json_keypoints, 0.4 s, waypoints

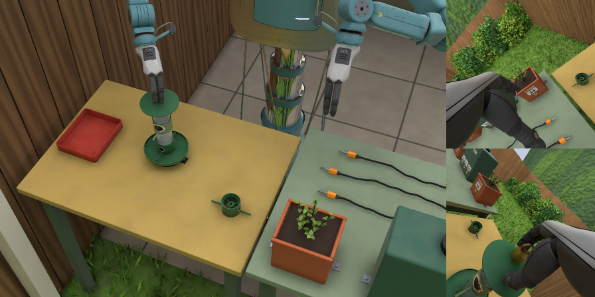R 436 -307 1033, 23 10 -97, 87 43 25, 60, tips 15 9 124, 21 84 126, 4 84 125. L 438 181 1146, 0 0 -100, -100 0 0, 96, tips 15 12 123, 21 -106 124, 4 -106 125. Base. Camera 1487 203 2137, -62 -19 -76, -27 96 -2
{"right": {"points": [409.0, -319.0, 1149.2, 401.4, -323.8, 1023.1, 470.9, -289.8, 1042.9], "thumb": [15.0, 9.2, 124.1], "index": [21.2, 84.1, 125.5], "middle": [3.9, 83.8, 125.0]}, "left": {"points": [438.6, 181.2, 1266.0, 380.5, 181.2, 1146.0, 496.5, 181.3, 1145.9], "thumb": [15.2, 12.0, 123.1], "index": [21.2, -105.7, 124.2], "middle": [4.1, -106.2, 125.3]}, "base": [0.0, 0.0, 0.000]}

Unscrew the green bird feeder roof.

{"right": {"points": [455.4, -339.3, 1145.4, 447.8, -342.9, 1019.2, 517.5, -309.7, 1039.3], "thumb": [14.6, 8.7, 124.1], "index": [21.0, 84.0, 125.5], "middle": [4.0, 83.9, 125.0]}, "left": {"points": [438.5, 181.2, 1266.1, 380.4, 181.2, 1146.1, 496.4, 181.3, 1146.0]}, "base": [-0.1, -0.2, 0.000]}
